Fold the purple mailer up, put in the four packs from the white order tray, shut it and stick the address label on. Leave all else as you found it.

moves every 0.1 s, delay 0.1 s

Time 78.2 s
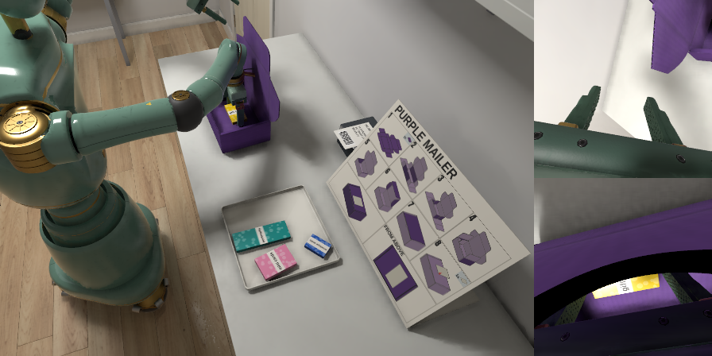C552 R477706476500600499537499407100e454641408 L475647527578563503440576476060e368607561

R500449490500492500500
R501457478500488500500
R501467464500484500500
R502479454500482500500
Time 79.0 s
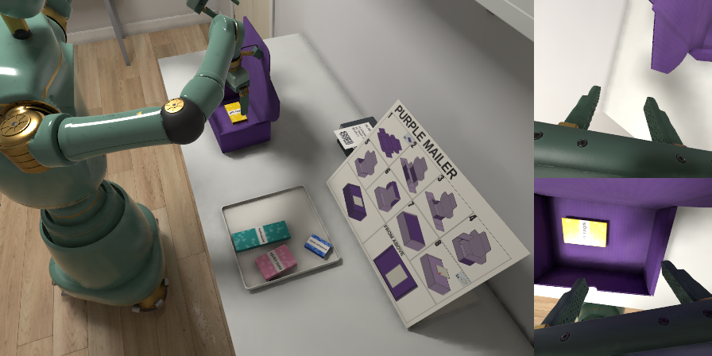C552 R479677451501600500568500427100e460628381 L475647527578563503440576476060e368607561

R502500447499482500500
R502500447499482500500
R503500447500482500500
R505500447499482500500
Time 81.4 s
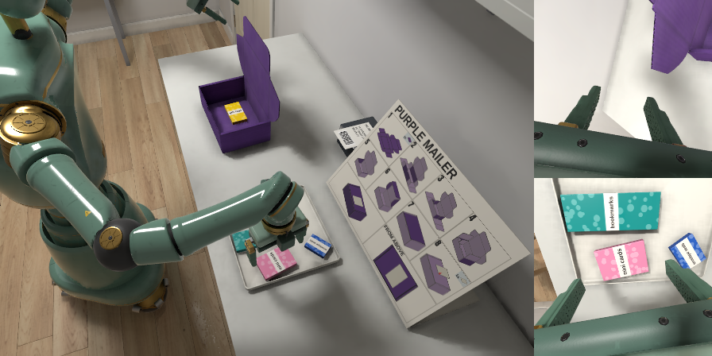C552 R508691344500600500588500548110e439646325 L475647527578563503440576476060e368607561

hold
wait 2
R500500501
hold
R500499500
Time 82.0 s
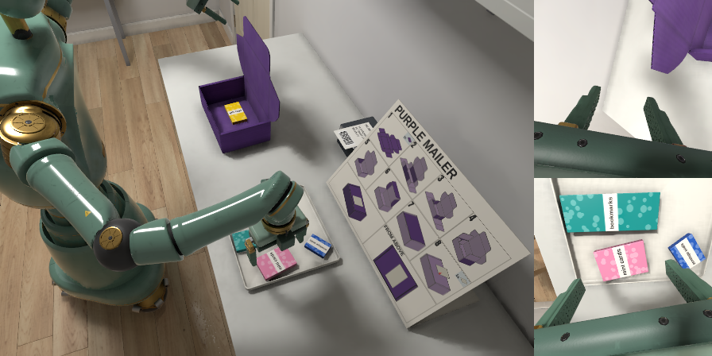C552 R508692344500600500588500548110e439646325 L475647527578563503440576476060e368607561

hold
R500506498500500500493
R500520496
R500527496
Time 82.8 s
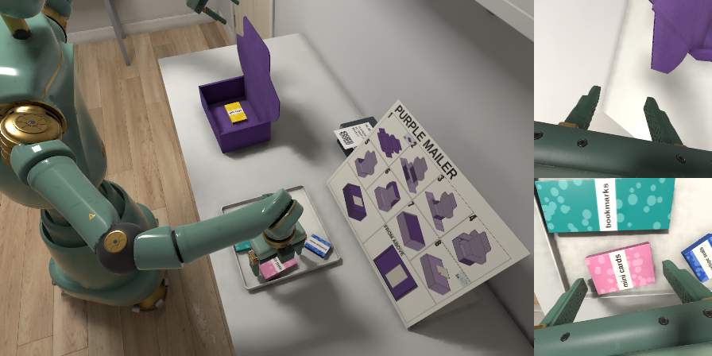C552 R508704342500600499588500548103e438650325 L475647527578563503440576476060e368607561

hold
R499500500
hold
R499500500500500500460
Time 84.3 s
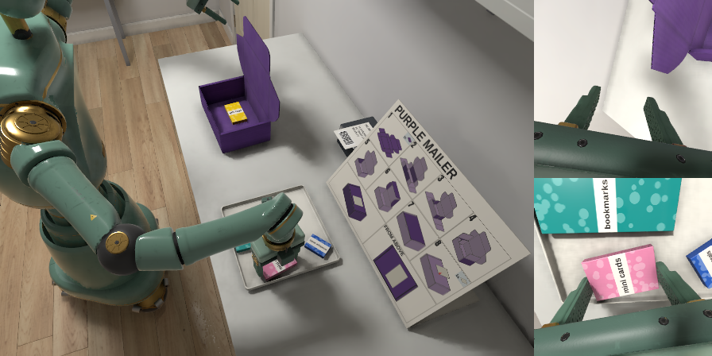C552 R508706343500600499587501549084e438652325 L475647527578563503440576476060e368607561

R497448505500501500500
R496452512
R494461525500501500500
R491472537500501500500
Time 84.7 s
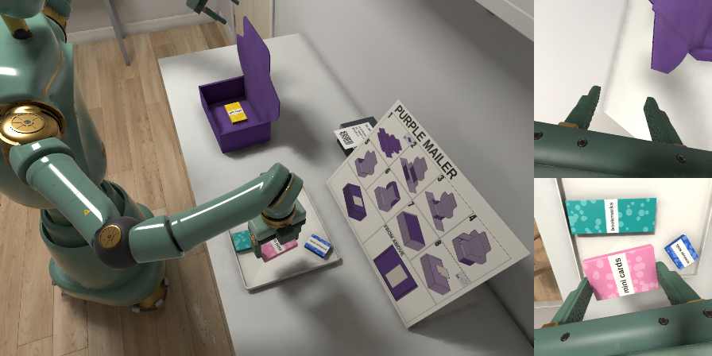C552 R508685346501600500588500547084e439645325 L475647527578563503440576476060e368607561

R489484545500502501500
R488493550
R488498551501502501500
R487500551
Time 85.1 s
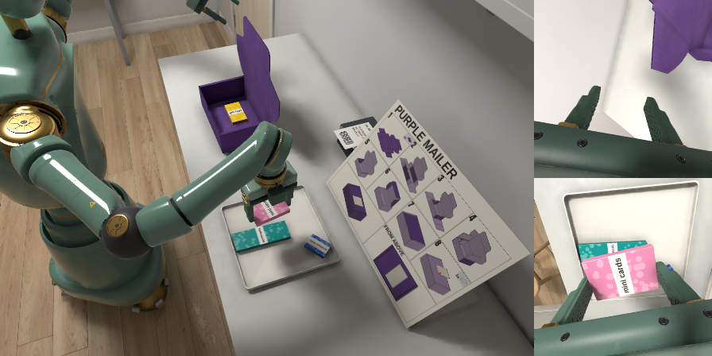C552 R504680363501600499589500546084e443642329 L475647527578563503440576476060e368607561

R487500550501501501500
R488500550500501501500
R488501550500502500500
R488500550
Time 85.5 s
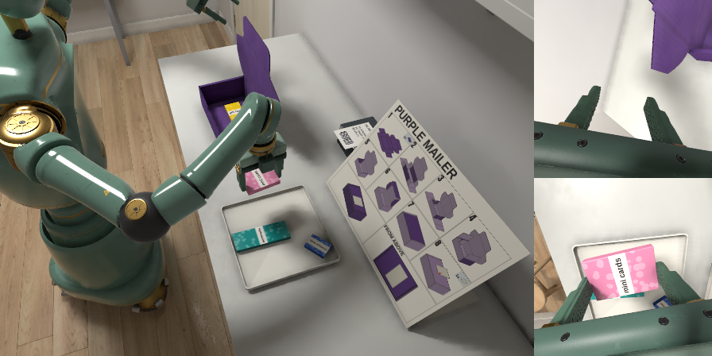C552 R498680387500600499590500543084e448642336 L475647527578563503440576476060e368607561

R488500550501502500500
R488500550
R488500550500501501500
R488501549500501501500
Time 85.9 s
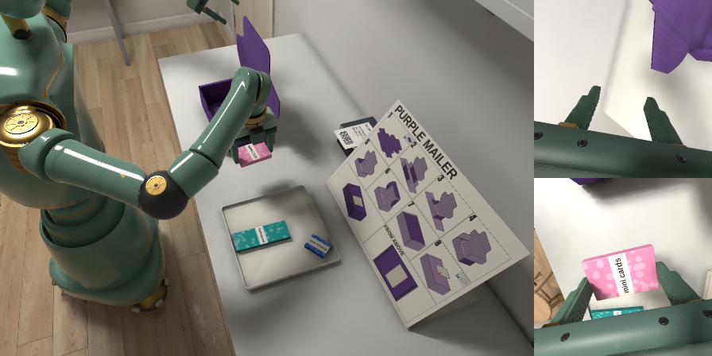C552 R493681409500600500591500541084e454641348 L475647527578563503440576476060e368607561

R488500550501502500500
R488500549
R488500549500501500500
R489501550500502500500
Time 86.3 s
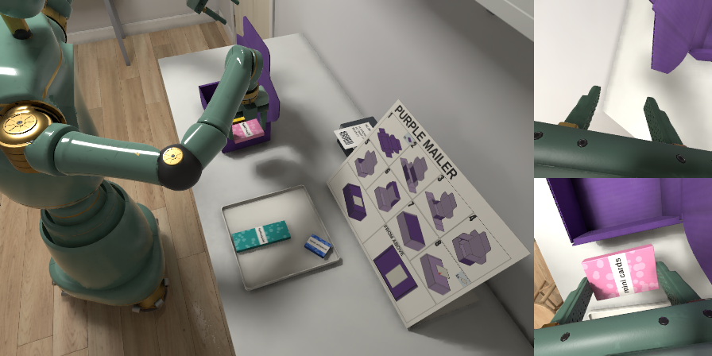C552 R489681428500600500592500539084e459639363 L475647527578563503440576476060e368607561

R488501550
R489500546501501500500
R493499529
hold
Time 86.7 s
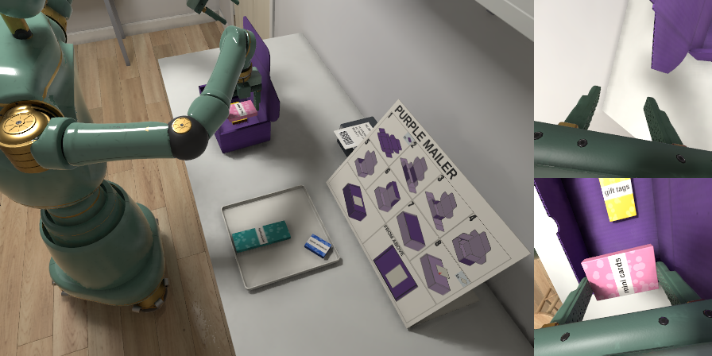C552 R484681451500600499593501537084e460638382 L475647527578563503440576476060e368607561

hold
hold
R499499500
hold
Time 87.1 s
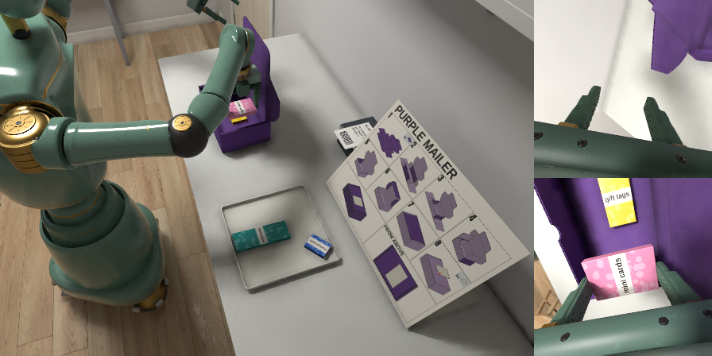C552 R484682451500600500593500537084e460638384 L475647527578563503440576476060e368607561

R499499500
hold
R499499500
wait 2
R499518500
R500537500
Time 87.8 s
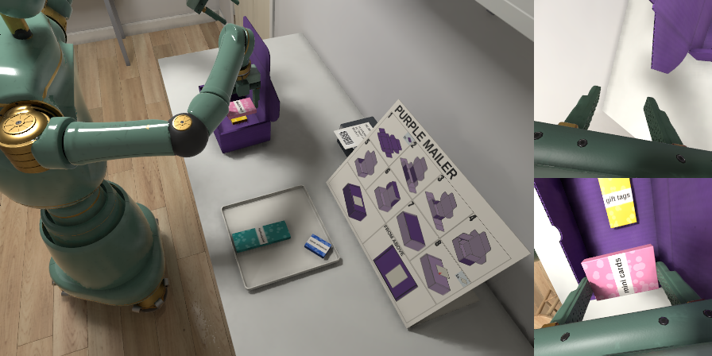C552 R484682452500600500593500537084e460638384 L475647527578563503440576476060e368607561

R500546499
R500543499e496532499
R499534500500501499500
R499524500
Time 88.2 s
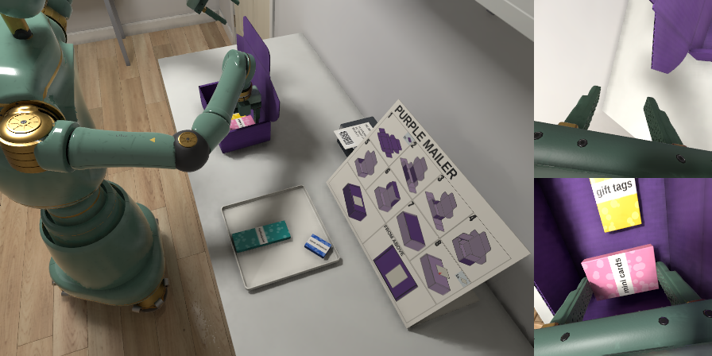C552 R484701451500600500593501537084e459649384 L475647527578563503440576476060e368607561

R500514500
R500509499
hold
R499500500500500500514
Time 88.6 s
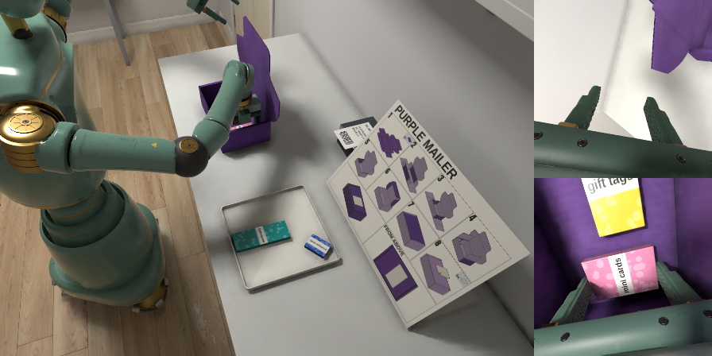C552 R484707451500600500593500537084e458654384 L475647527578563503440576476060e368607561

R499500500500500500511
hold
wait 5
R500499499
hold
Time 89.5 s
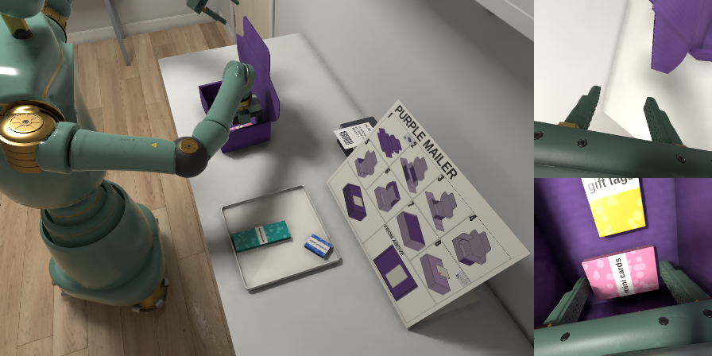C552 R484707451501600500593500537095e458655384 L475647527578563503440576476060e368607561

hold
hold
R500483500
R500466499
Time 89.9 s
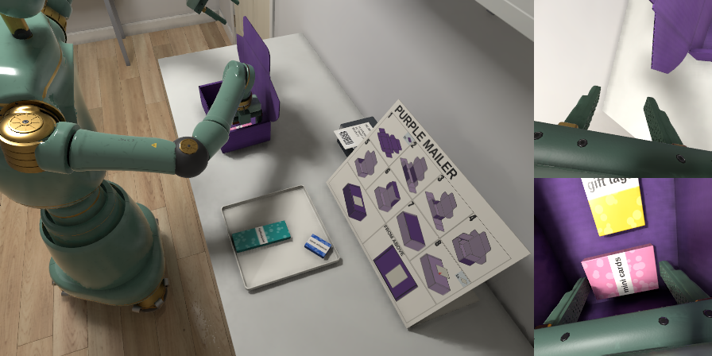C552 R484706451500600500593500537095e458655384 L475647527578563503440576476060e368607561

R499458499500504500500
R499459498500509501500
R501462492500514501500
R502466484500517500500
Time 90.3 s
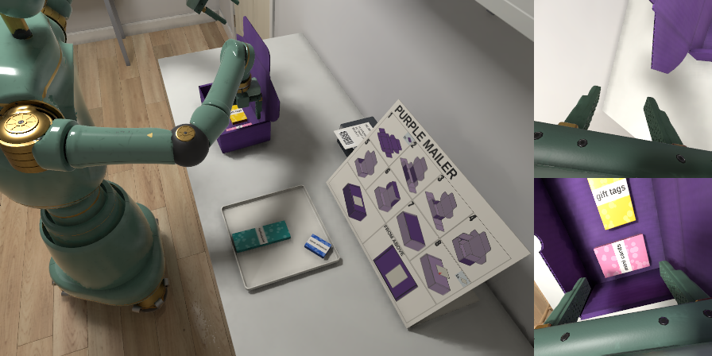C552 R484689451500600500596500528095e460644383 L475647527578563503440576476060e368607561

R503472474500518500500
R505480467500519501486
R506488463499519501500
R507494461499518501500
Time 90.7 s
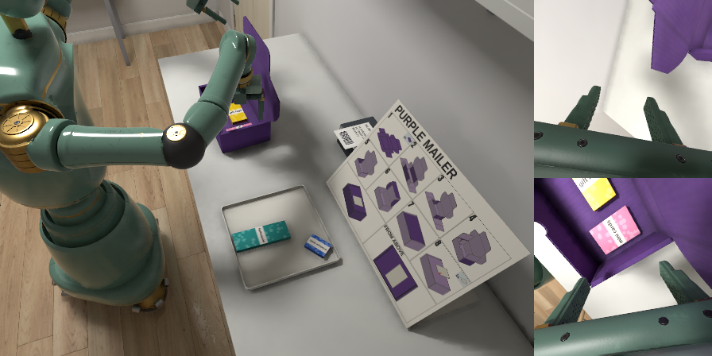C552 R486679439501600500600499500082e460635373 L475647527578562503440576476060e368607561

R506498460500518500500
R506500460500519500500
R506501460499519501500
R507501460499518501500
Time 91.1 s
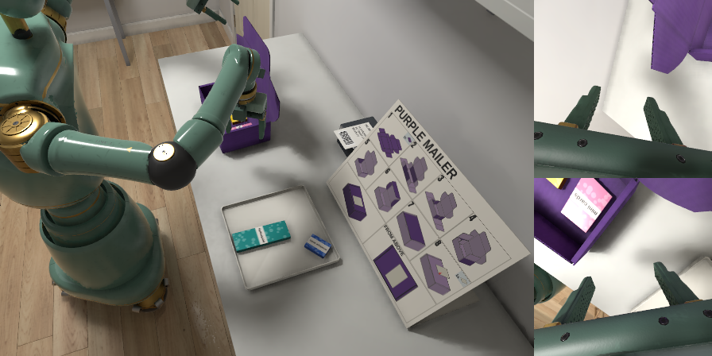C552 R488678424501600500597499476081e458632359 L475647527578563503440576476060e368607561

R507501460500518500500
R506501460500518500500
R506501460500518500500
R507501460500518500500
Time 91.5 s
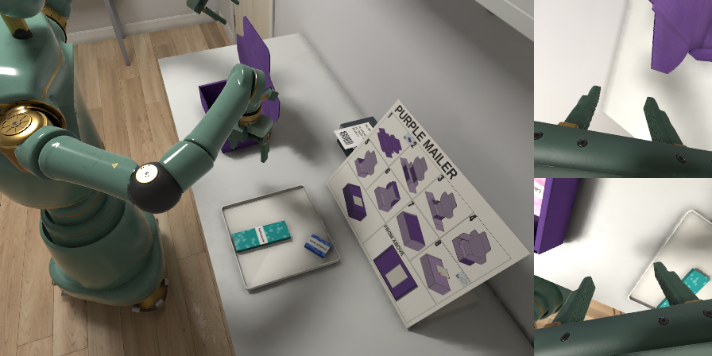C552 R492679405500600500585500448081e453632345 L475647527578563503440576476060e368607561

R507501461499519501500
R506501461499519501500
R506501460500518500500
R507501460500518500500
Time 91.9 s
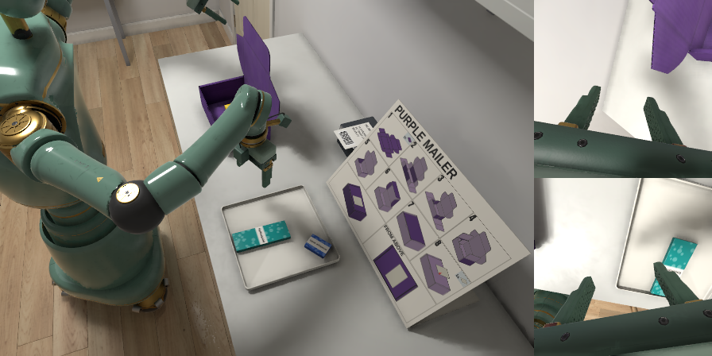C552 R495680388500600500568500426081e447632335 L475647527578563503440576476060e368607561

R507502460500519500500
R506504461499518500500
R506507461499518500500
R506512464500518500500
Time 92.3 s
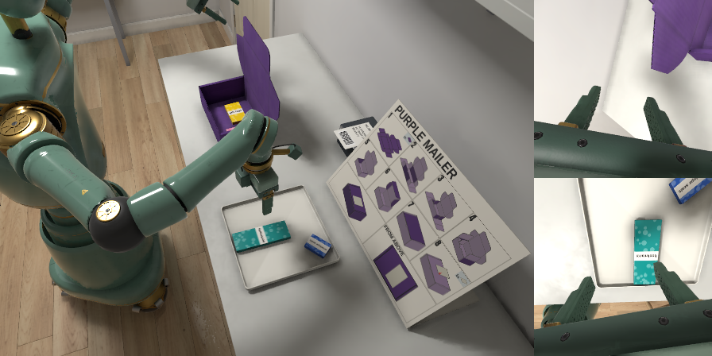C552 R498681371500600500545500411081e441633327 L475647527578563503440576476060e368607561

R504522475500513500500
R502530488500508500500
R501521496
R500507499
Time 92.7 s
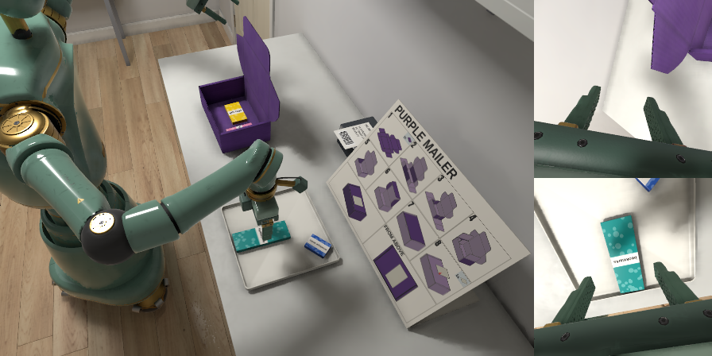C552 R499691361500600500529500404081e438636323 L475647527578563503440576476060e368607561

hold
hold
R499513498500500500488
R498526497
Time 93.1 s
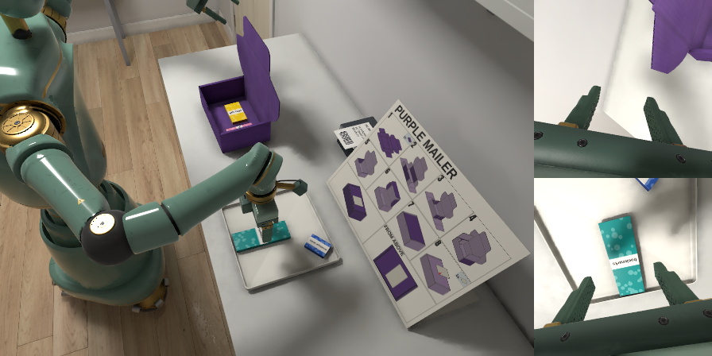C552 R499692361500600500529500404081e438637323 L475647527578562503440576476060e368607561

R498527497
R499522499
R499518500
R499515500
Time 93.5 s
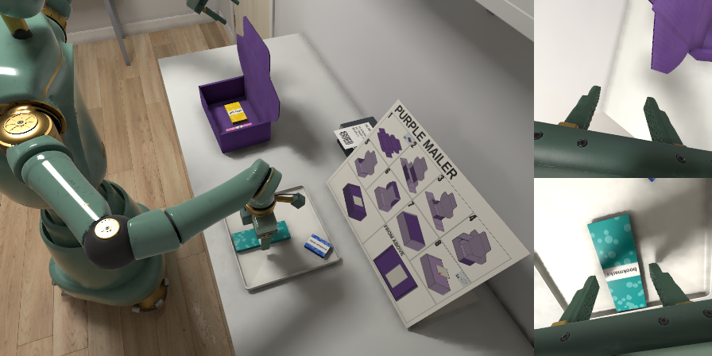C552 R499703360500600500529500404069e437640323 L475647527578563503440576476060e368607561

R500509500
hold
hold
R499499500500500500460
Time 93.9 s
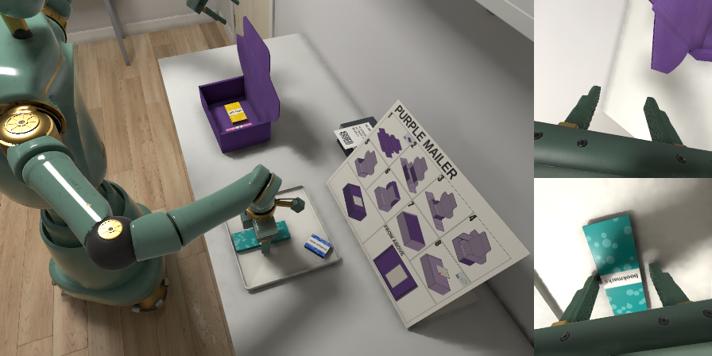C552 R499707360500600500529500404069e438642323 L475647527578563503440576476060e368607561

R499499500500500500460
R499500500500500500460
R499500500500500499490
R499500500500500499490
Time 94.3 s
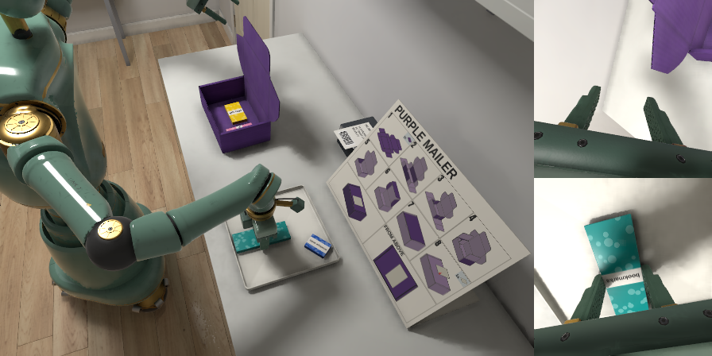C552 R499707360500600500529500404049e438642323 L475647527578563503440576476060e368607561

R500500500500500500490
hold
hold
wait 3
R499481500
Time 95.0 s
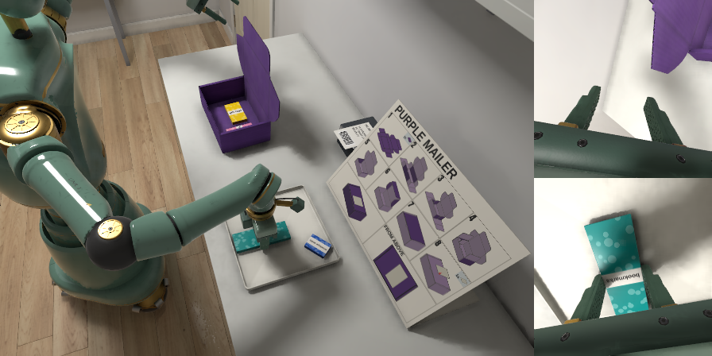C552 R499707360500600500529500404049e438642323 L475647527578563503440576476060e368607561

R499461500500499500500
R498452502500494500500
R496454506500489500500
R492461516500485500500
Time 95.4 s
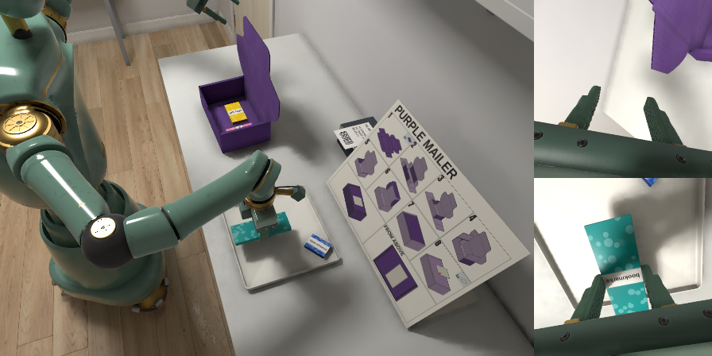C552 R499694361500600500532500405049e437638322 L475647527578562503440576476060e368607561

R488469526500482500500
R483479535499481500500
R481487539499481500500
R481493541500481500500
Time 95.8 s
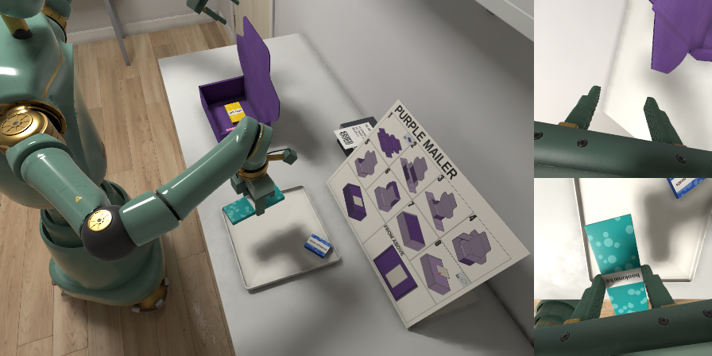C552 R494681371500600500554500416049e439634324 L475647527578563503440576476060e368607561

R481497542501481500500
R481499542500481500500
R481499542500481500500
R483499542500481501500
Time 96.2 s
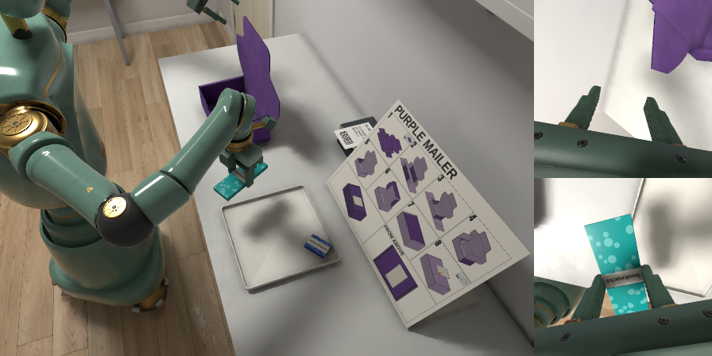C552 R486679389501600499576499435049e444633331 L475647527578563503440576476060e368607561

R485500543501482501500
R488500544501481500500
R490500544501481500500
R492501545500482500500
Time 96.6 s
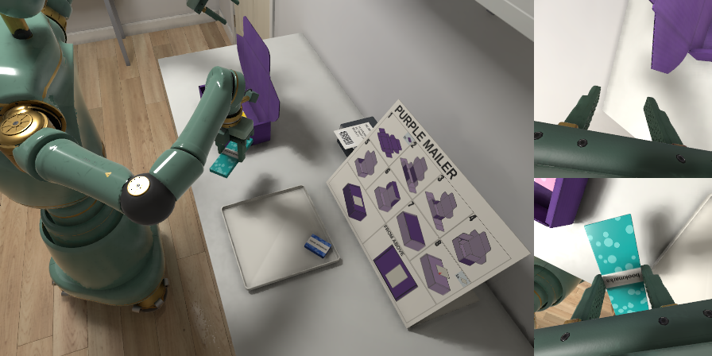C552 R480679405500600500589500455049e451633342 L475647527578563503440576476060e368607561

R495501545500482500500
R498501545501481499500
R499501545501481499500
R500501545501481499500
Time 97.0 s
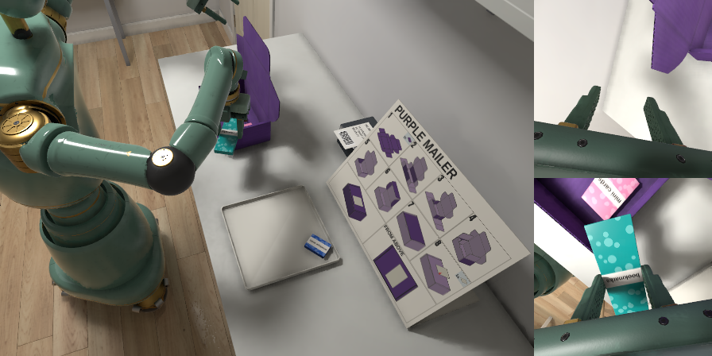C552 R478680427500600499599500486049e458634359 L475647527578563503440576476060e368607561

R502501545501481500500
R502501545501482500500
R502501545501482499500
R502501545501481499500
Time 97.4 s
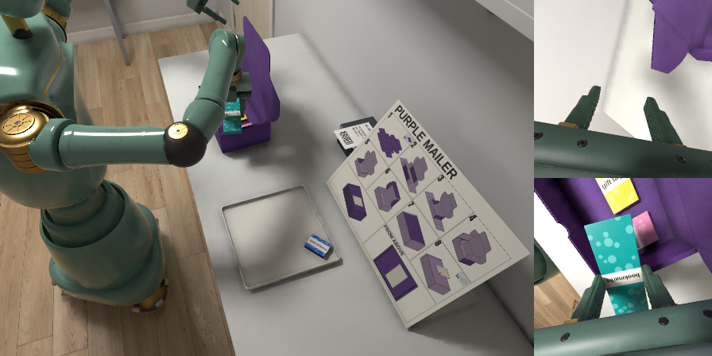C552 R478681447499600499599501514049e460636378 L475647527578563503440576476060e368607561

R502501542501483499500
R501501526501489499500
R501500508
hold
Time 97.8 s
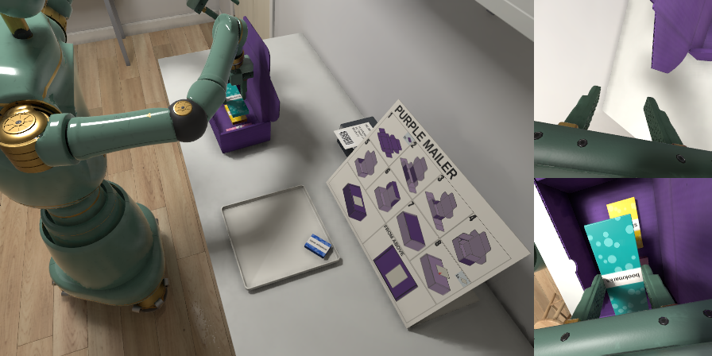C552 R478682463499600499593501536049e458638395 L475647527578563503440576475060e368607561

hold
R500515500
R500531500
R500538500
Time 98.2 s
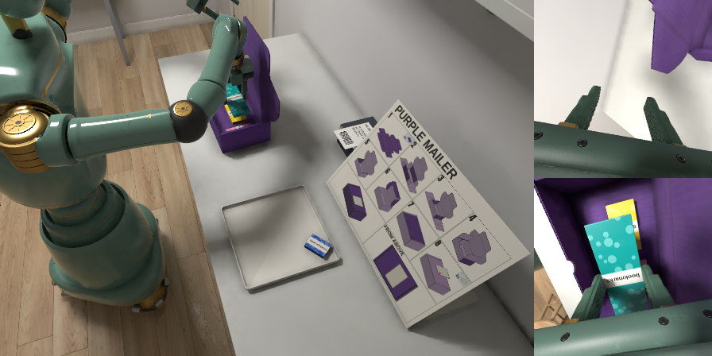C552 R479684463500600500593500537049e458639395 L475647527578562503440576476060e368607561

R501535499
R500529499
R499522500
R499514500
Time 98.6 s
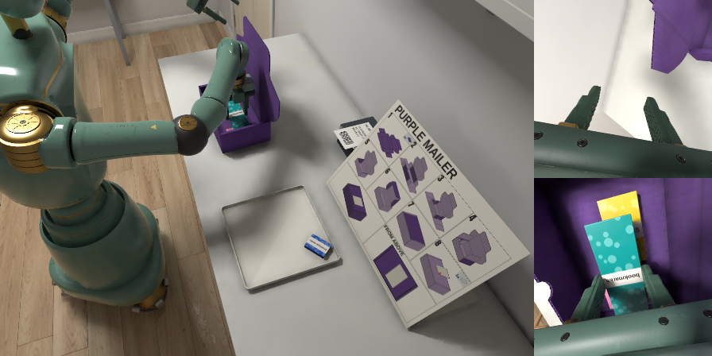C552 R479699463500600500593500537049e458649394 L475647527578563503440576476060e368607561

R500508500
hold
R499501500500500500514
R499501500501500500511
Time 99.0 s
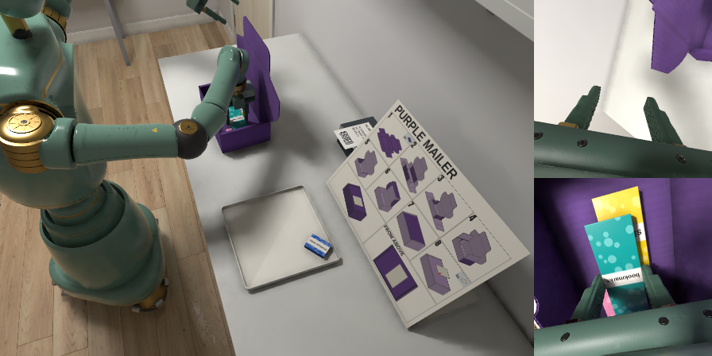C552 R479703463500600499593500537049e457652395 L475647527578562503440576476060e368607561

hold
hold
hold
hold
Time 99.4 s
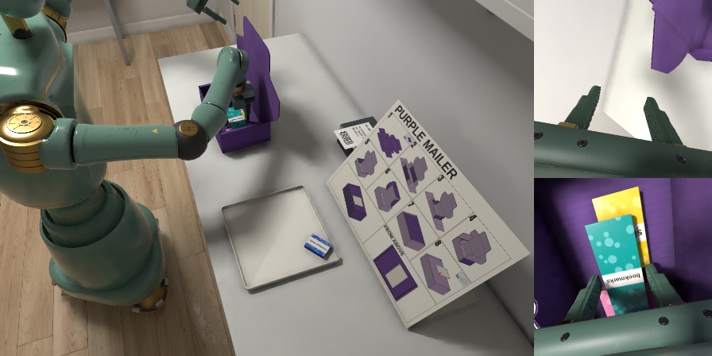C552 R479704464500600500593500537060e457652394 L475647527578563503440576476060e368607561

R500477499
R499454498
R499445493499498499500
R500450486498496499500
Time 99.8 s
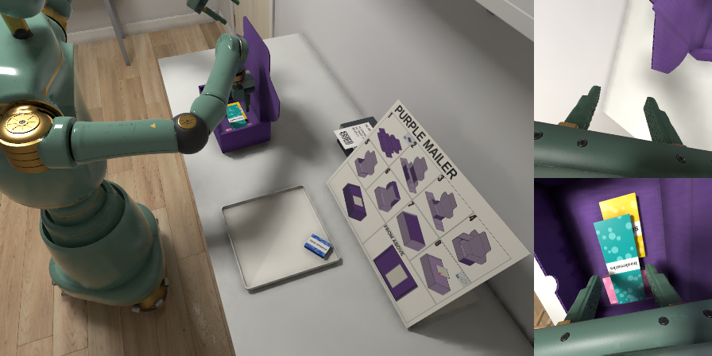C552 R479695463500600501593500537060e458646394 L475647527578563503440576476060e368607561

R501462471498494499500
R503475457498493498506
R505488449498493498500
R506496447497493499500e500502455
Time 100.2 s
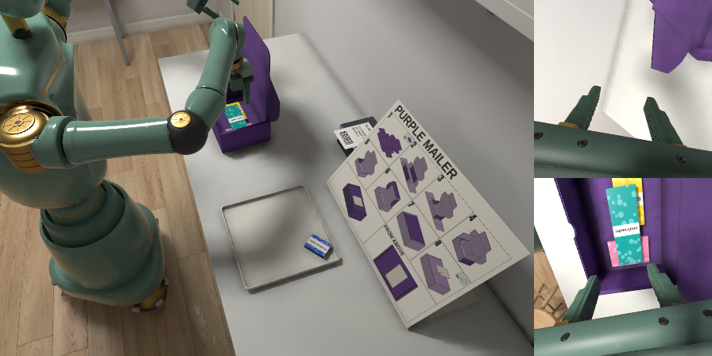C552 R480678449503600498589498545066e460636384 L475647527578563503440576476060e368607561

R511499447497493499500
R516500448497493499500
R520501449497493499500
R523501451497493498500
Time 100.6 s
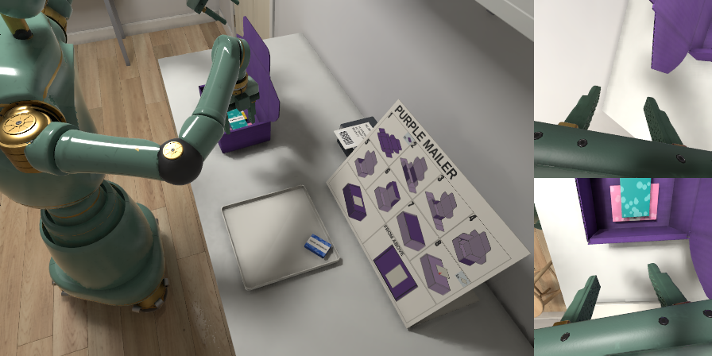C552 R486677427505600495584498554066e459637365 L475647527578563503440576476060e368607561

R527501452498493498500
R529502454498493498500
R530502454497493498500
R529501455497493498500e493512484
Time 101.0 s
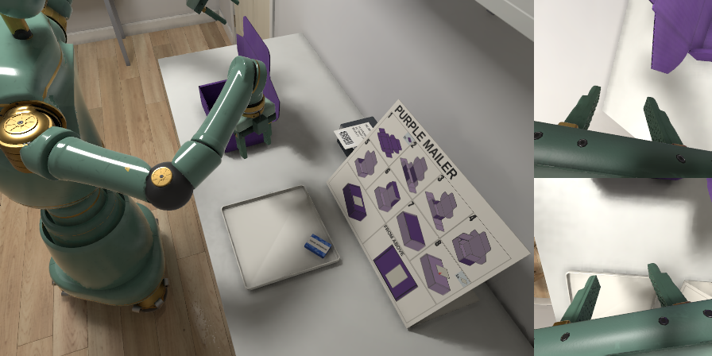C552 R496678409508599493579498562066e456640352 L475647527578563503440576476060e368607561

R530501456498493498500e494512487
R530502456498494497500
R530501455498494497500
R530501455497493497500
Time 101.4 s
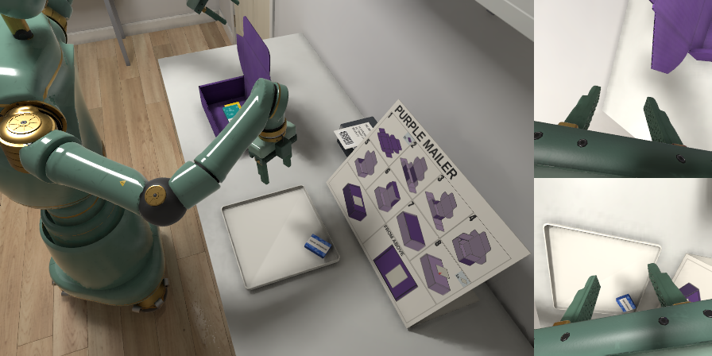C552 R510679388511599491571499570066e453644346 L475647527578563503440576476060e368608561

R530501455497493497500
R530503456498493497500
R530505457498493497500
R529510459498494497500
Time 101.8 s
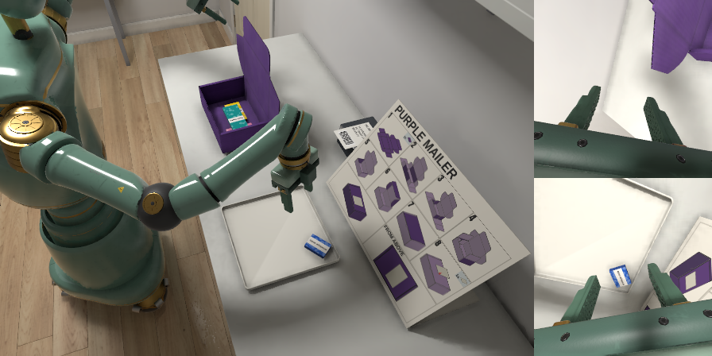C552 R523680369514598489563499578066e453646345 L475647527578563503440576476060e368608561

R522523468498495497500
R514533480498497498500
R507524491
R503508498
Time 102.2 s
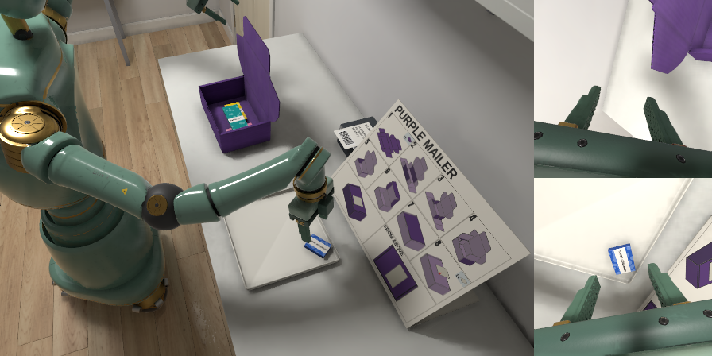C552 R531690356516598488558501582066e453649347 L475647527578563503440576476060e368608561

hold
hold
R500500500
hold
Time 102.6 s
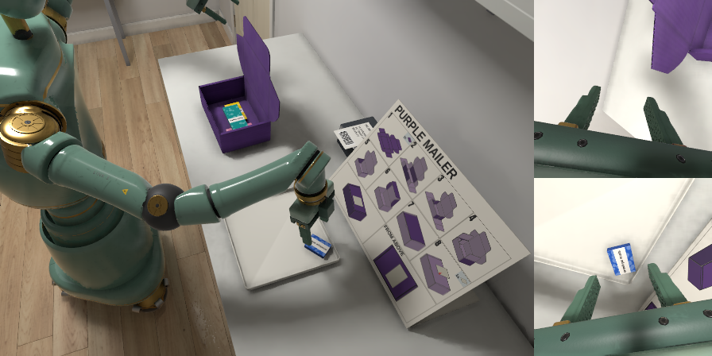C552 R532691356517598488558500581066e453650347 L475647527578563503440576476060e368608561

R500507499500500500488
R500519496
R500526495
R500525496
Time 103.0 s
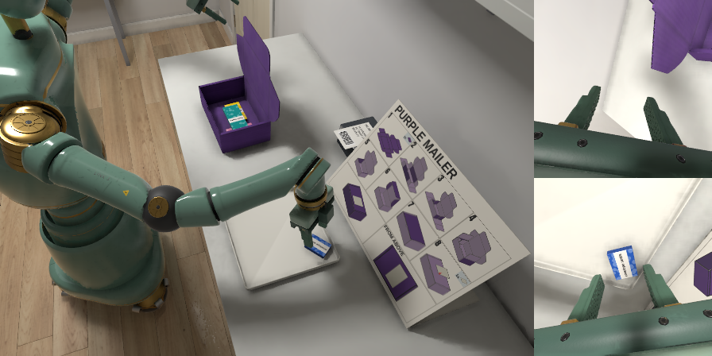C552 R532696355517598487558501582054e453652347 L475647527578563503440576476060e368608561

R500520499
R500517501
R499512501
R499506500
